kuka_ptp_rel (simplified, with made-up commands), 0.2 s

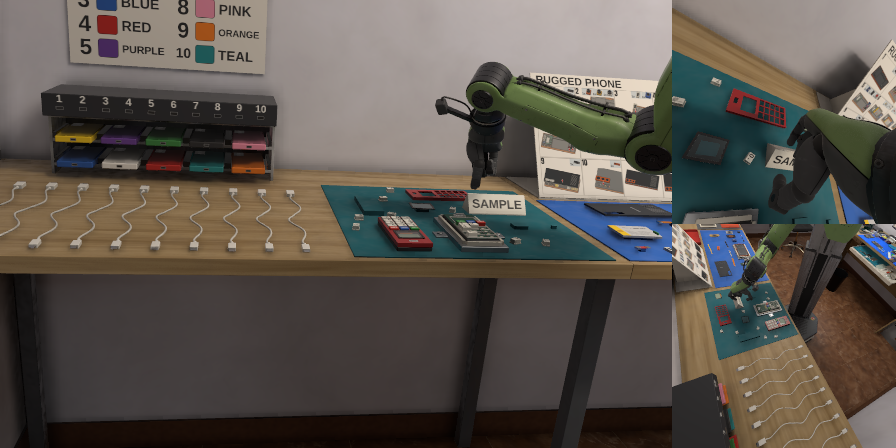R joints 6 32 102 -104 75, 426 -420 53, -9 7 -99, 19 -98 -9, 32, tips 16 15 108, 15 80 112, 6 44 74, -10 40 66. Torso joints 726. Base. Camera 168 797 355, 39 -87 -31, -90 -43 7

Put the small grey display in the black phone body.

PTP_REL {A1 1.80, A2 1.27, A3 -4.48, A4 -1.38, A5 5.14}
GRIP(29.4)
SET_thumb({thumb_x 0.1, thumb_y -1.1, thumb_z 0.9})
SET_index({index_x -0.4, index_y 0.3, index_z -1.6})
SET_middle({middle_x 0.0, middle_y 0.0, middle_z 1.0})
SET_ring({ring_x 0.0, ring_y 0.0, ring_z -0.2})
